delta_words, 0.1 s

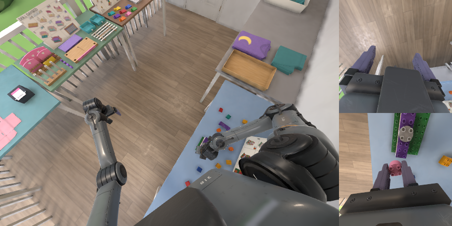R 219 859 1, 0 100 0, 96 0 -27, 30. L -397 751 226, 0 100 0, 85 0 53, 94. Base. Camera 1731, 0 95 32, 100 0 0

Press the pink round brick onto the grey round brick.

R right 23 up 4 away 23 cw 8 close 30 L right 0 B500500500
